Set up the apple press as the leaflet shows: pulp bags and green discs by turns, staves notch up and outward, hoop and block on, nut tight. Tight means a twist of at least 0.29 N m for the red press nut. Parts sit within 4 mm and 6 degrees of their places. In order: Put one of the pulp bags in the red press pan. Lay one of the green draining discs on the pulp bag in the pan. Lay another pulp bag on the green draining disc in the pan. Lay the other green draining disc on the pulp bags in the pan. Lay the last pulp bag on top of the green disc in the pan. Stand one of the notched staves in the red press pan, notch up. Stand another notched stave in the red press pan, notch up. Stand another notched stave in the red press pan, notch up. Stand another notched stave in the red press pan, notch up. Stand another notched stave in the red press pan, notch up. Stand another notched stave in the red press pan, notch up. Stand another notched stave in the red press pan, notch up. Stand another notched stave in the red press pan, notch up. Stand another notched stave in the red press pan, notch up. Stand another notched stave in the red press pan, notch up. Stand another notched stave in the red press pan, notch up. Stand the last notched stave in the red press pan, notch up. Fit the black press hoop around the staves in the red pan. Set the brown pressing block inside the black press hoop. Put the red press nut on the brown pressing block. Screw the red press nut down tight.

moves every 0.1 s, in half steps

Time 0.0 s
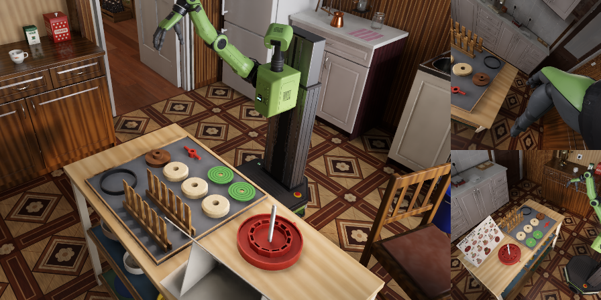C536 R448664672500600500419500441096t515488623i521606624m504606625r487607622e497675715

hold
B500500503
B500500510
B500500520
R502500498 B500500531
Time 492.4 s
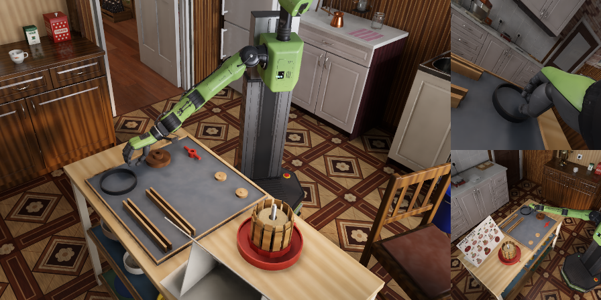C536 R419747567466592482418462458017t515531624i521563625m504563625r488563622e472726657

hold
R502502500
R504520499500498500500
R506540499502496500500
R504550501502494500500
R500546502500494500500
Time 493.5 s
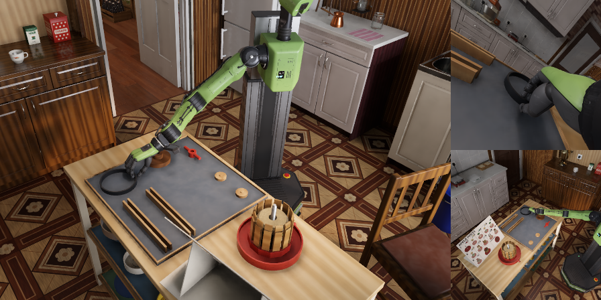C536 R420762567468593480421462452014t515534623i521563625m504563625r488563622e473730660

Rm500495500r500495500
R494516501i500495500m500495500r500499500
Rt500500502i500495500m500495500
Rt500494502i500495500m500495500
Rt500495501i500499499m500499499r500498499
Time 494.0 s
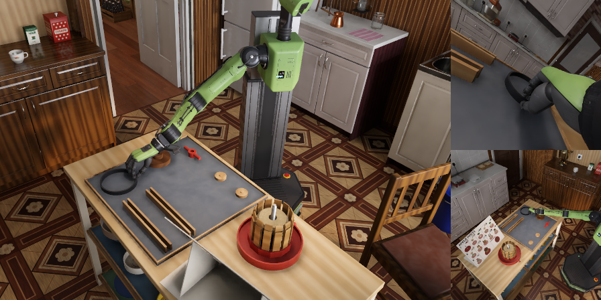C536 R420762567468593480421462452003t515539623i521557626m504557626r488563622e474731660

Rt501504498i499494498m500497498r500497499
Rt502515494i499489495m501495496r500496499
R496510503t503521491i499486494m501492496
R496502503500498502500r500496499
R498492502499496504500r501495498
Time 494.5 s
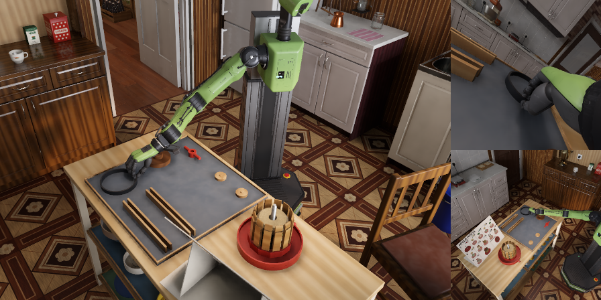C536 R420763567467592480422462451000t515541622i521556625m505556625r487561622e473731661

R498478502495494507500t502518492
R500462500492494510500t502519492
R502454502492492512500r500497499
R504452501492492512500
R504462499494492509500t501517492i499484493
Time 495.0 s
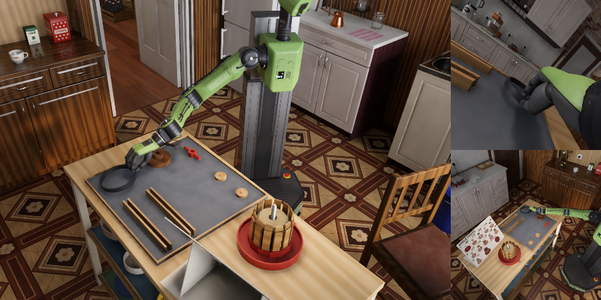C536 R420754566461588473428453449000t516542622i521558625m505556626r488560621e469729666

R502472500493494508500
R502484502
hold
hold
hold
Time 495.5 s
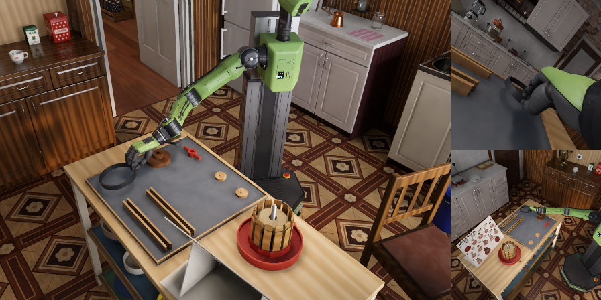C536 R420752566460587470430451448000t516542622i520558625m505556626r488560621e468727667

hold
hold
R497494507498500502500
Rt500517493i500483493m500491496
hold
R500494502
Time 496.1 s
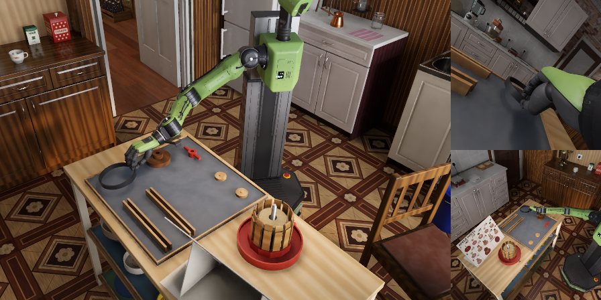C536 R420752566460587470430450448000t516541622i521558625m504556626r488560621e467727668

hold
R500492502
R510476498
R525452491501500504500
R543436481501498504500
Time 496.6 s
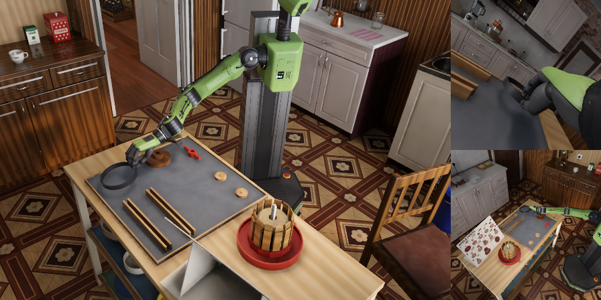C536 R422748565460587470431450448001t516541622i522558625m504557626r488560621e468727666

R556430474499494504500
R565434470499490504500
R571442469499486504500t499517493m500490494r500499500
R575448468499484504500
R577452466499482504500
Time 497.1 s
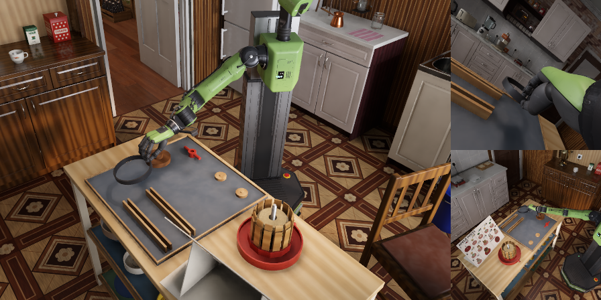C536 R437734558461586467436449442001t515541622i522558625m504557626r488560621e473728658

R577456466500482502500
R579458465498480502500
R581460465498480502500
R581462465498478502500
R582464464498478502500
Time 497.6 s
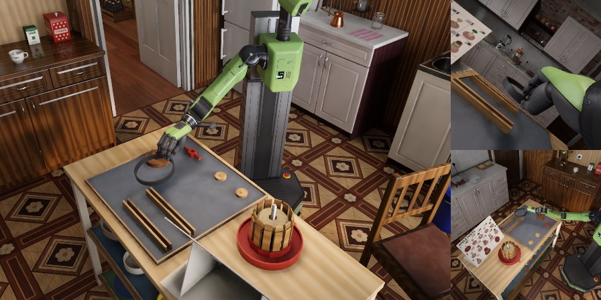C536 R459722547467586460450448431001t515541622i522557625m503557626r488560621e483730648

R582468464498478502500
R582468462498478502500
R582470462498478502500
R584470462498478502500
R584472462498478502500
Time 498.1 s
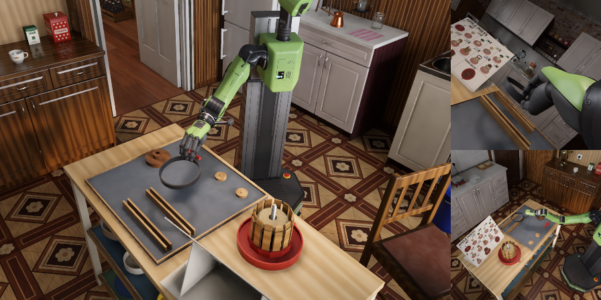C536 R481715537474585455465448422001t515541622i522557625m503557626r488560621e497731637

R584474462496478503500
R584476462496478503500m501489493
R584478462498480502500
R584480460498480500500
R586482460496480501500
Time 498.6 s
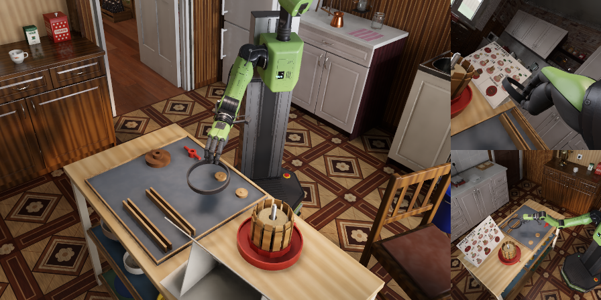C536 R503710526481585450481447417001t515541622i522557625m503557626r488561621e512728628

R586482462496480503500
R586484462496480503500
R588486461496480503500
R588490461498482500500
R588492463498482500500
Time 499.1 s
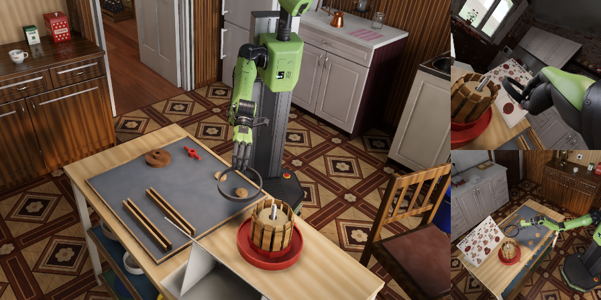C536 R526707515489584447497446416001t515541622i522557625m503557626r488561622e526722621

R588498463496482503500
R586504464495482503500
R577512468495484503500
R566518472496488501500
R547518480496492501500
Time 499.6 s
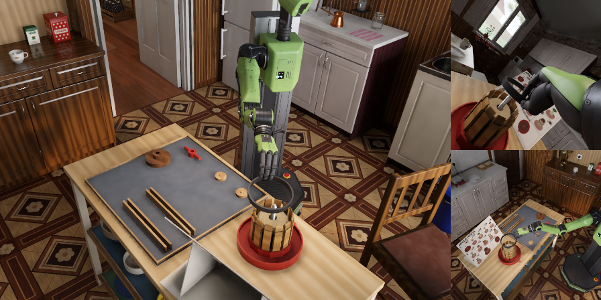C536 R546709506495583444510445417001t515541622i522557625m503557626r488561622e538715618

R529514490
R514506497498498500500
Rt500516493m501488492
hold
hold
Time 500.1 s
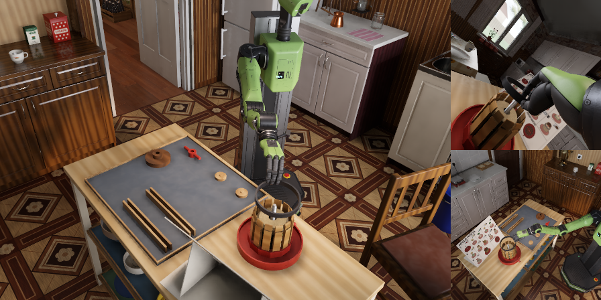C536 R550712505497583444512445418001t515541622i522557625m503557625r488561621e540714618

hold
R500498500498500498500
hold
R496508501495502497500
R492524500495502495500
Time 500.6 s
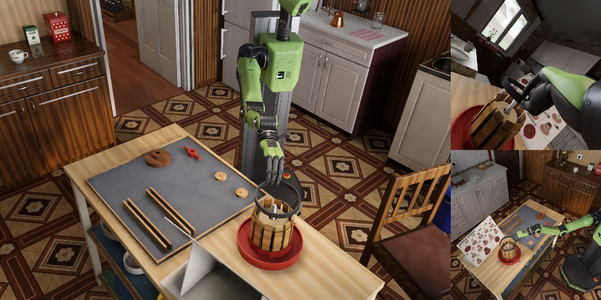C536 R550712504497582443511444418001t515541622i522557625m503557625r487561621e539715618

R492534500497502496500
R496534499502502498500
R500524500
R500516500
R500506502500500500500
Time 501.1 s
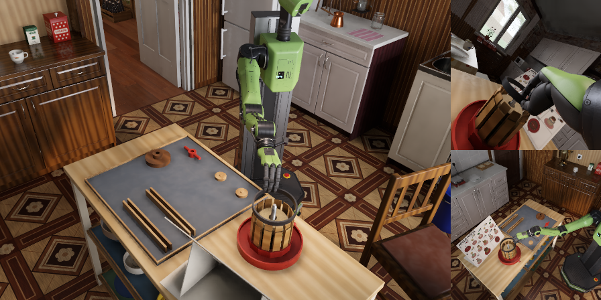C536 R549720504498583444509444418001t515541622i522557625m503557625r487561621e539718619

hold
hold
hold
hold
hold
R502498500
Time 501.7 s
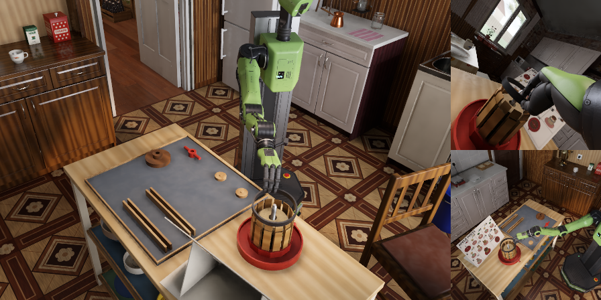C536 R549721504498583444509445417001t515541622i522557625m503557625r487561621e539718619

hold
R502498500
Rt499517493m502487492r500499500
hold
hold
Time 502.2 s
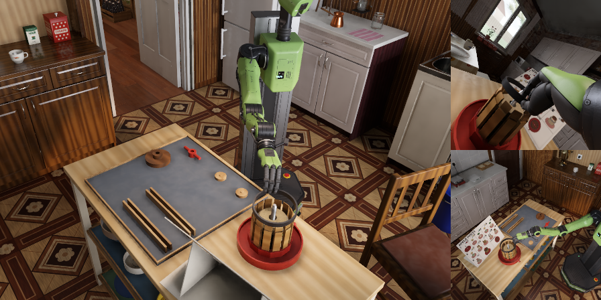C536 R549721504498583444509445417001t515541622i522557625m503557625r487561622e539718619

R498504502
R499512504
R499516504
R498516502
R500514502
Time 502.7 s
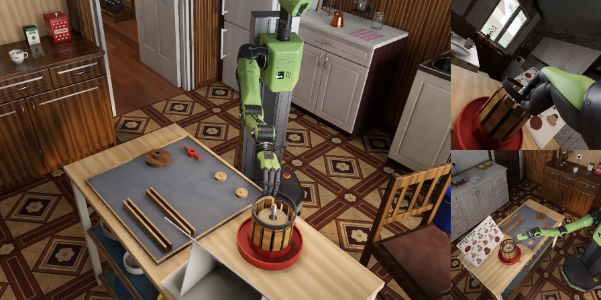C536 R549724504498583444509445417001t515541622i522557625m503557625r487561622e539720620

R501514504
R501514504
R501510504
R500506502
hold
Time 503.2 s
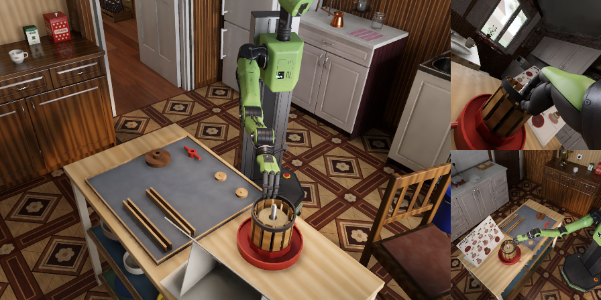C536 R549728504498583444509445417001t515541622i522557625m503557625r487561622e539722621

hold
hold
R500496502500500500500t500510496i499490496m501492495
Rt500502499i500498499m500499499r500499500
Rt500499500i500501500m500501500r500501500
Rt500498500i500503500m500502500r500503500
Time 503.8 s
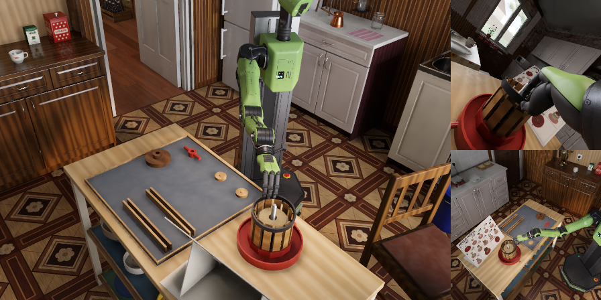C536 R549728505498583445509445417005t515538622i522558625m503558626r487560622e539722621

Rt500499500m500502500r500504500
Rt500498501i500503500m500504500r500501500
R500498500t500496501m501503500
R500482500t500496502
R500468500t500496501i499501500
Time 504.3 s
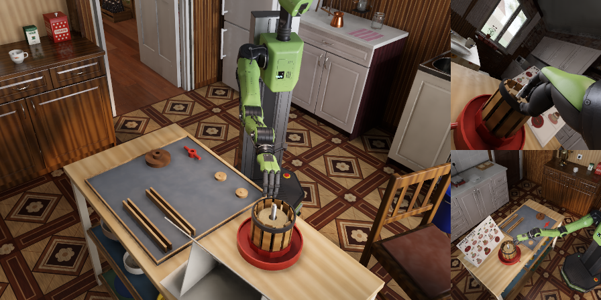C536 R549726505498583444509445417012t514535623i522561625m503562625r487563622e539721621

R500464500
R500470500
R500478500
R500488500
Rt501499501
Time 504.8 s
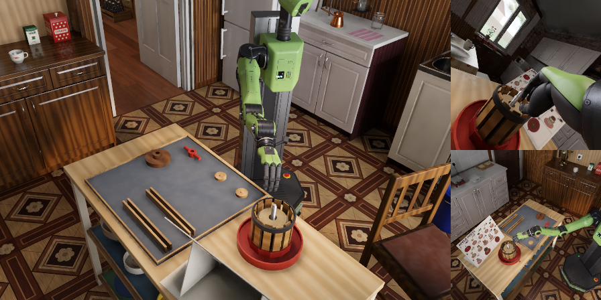C536 R549719505498583444509445417014t514533624i521562625m504562625r487563622e539718619

hold
R500500500
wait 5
R500502500
hold
hold
hold
Ri500501501
Rt500492501i501510502m500505501r500497499
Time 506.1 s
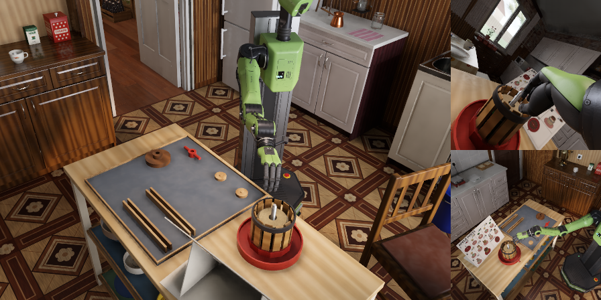C536 R549719505498583444509445417016t515532625i521562625m504562625r487563622e539718619

Rt499478502i502525503m501519503r501484488
Rt500464500i502533500m502533502r502478469
Rt500465497i502530497m502537499r503481452
Rt501477496i501521496m502526497r501493462
Rr500501481
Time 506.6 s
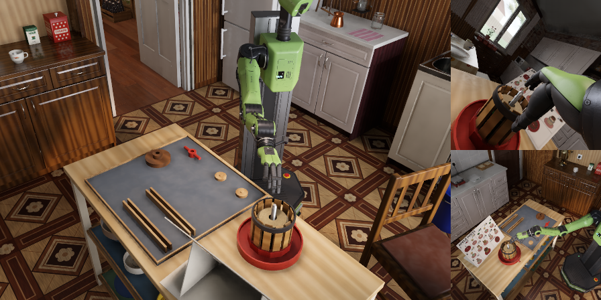C536 R549719505498583444509445417095t515492624i523602625m506602627r490538574e539718619

Rt500496499r500500494
Rr500501496
R496498503t500509501i500493501m500496499r500501496
R482496510508504498500t500511501i500485501m500488499
R461498518517510494500t500513501i500486501m500488500
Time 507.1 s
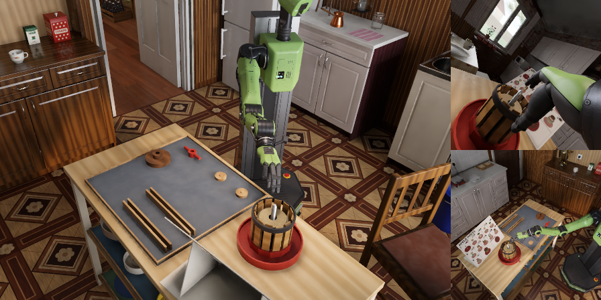C536 R549719505498583445508445417095t515493624i523601625m506603625r490540566e538718619

R440516527527516492500t500512500i500488500m500487500
R430542535531520492500t500502500i500499500m500498500
R427560540533520491500t500509500i500496500m500495500r500500499
R427564544531522493500t500504500i500497500m500496500r501500500
R429562550531524493500r500500501
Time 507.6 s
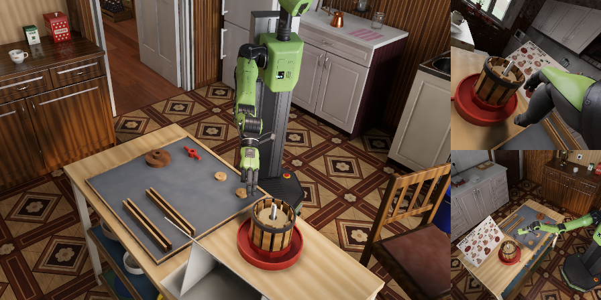C536 R533729514497595468491467406068t515506625i523588625m506590625r490540566e530720620

R429560554531524493500t500501500i500499500m500499500r500500501
R430554555529526494500t500512500i500494500m500495500r500500498
R434550555527526494500t500501500i500499500m500497500r500500499
R445540550523522495500t500507500i500496500m500495500r500500499
R459528539520516498500t500494500i500502500m500501500r500500501
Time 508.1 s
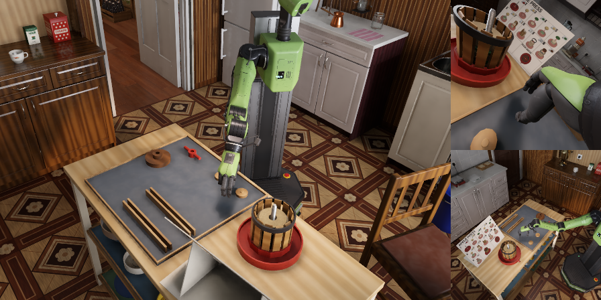C536 R515743529499600493469493405055t515514625i523583626m506584625r490540565e521725624

R478512523t500496500m500501500
R489504508504504499500
hold
hold
B500500499
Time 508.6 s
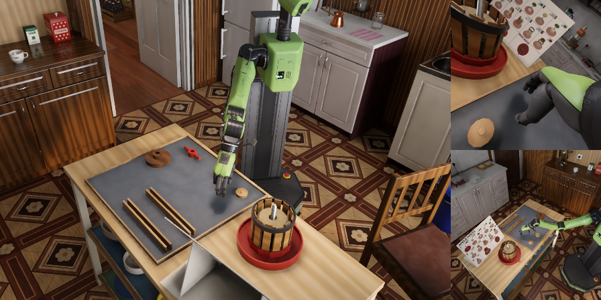C536 R511746533500600500463500407060t515510625i523584626m506584625r490540566e519725624

B497500492
B493500478
R498498502 B487500460
B483501445
R497498505 B480501434
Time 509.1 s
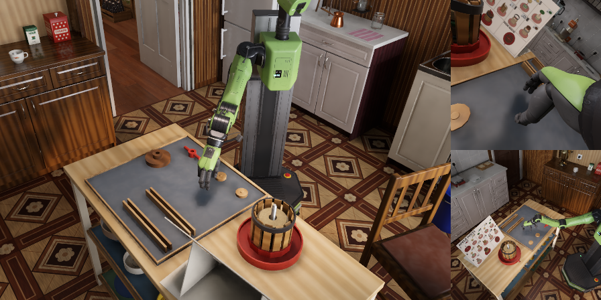C536 R492746545500600500454500411060t515510625i523584626m506584625r490540566e510725635

R498498502500500500500 B478502428
R500500500 B476502425
B477502428
B479501435
B482501445
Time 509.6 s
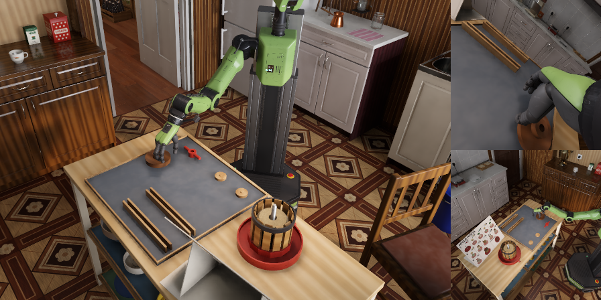C536 R449746583500600500433500426060t515510625i523584626m506584625r490540566e489725666

R504500497 B487501458
B492501474
R502502498
R503502495
hold
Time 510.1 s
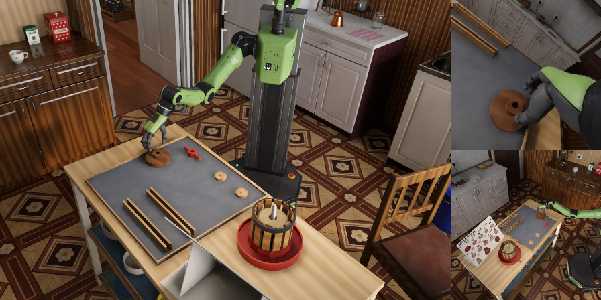C536 R437746598500600500427500431060t515510625i523584626m506584625r490540566e484725677

hold
hold
hold
hold
hold
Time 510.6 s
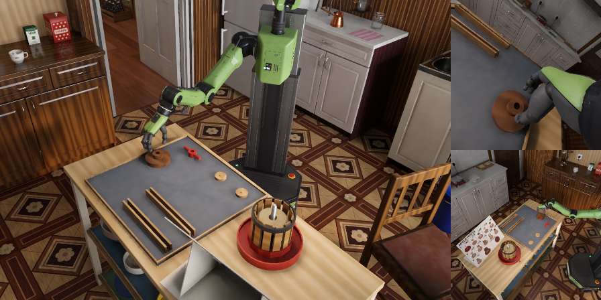C536 R438746597500600500427500431060t515510625i523584626m506584625r490540566e484725677

hold
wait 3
R500514500
R500530502
R500542502
R500542500
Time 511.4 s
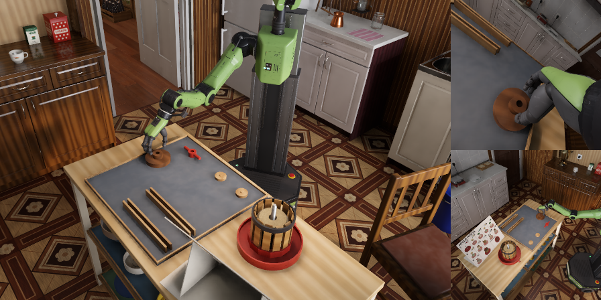C536 R438750598500600500427500431060t515510625i523584626m506584625r490540566e484728678

R500536500
R500528500
R500514500
hold
R502500500
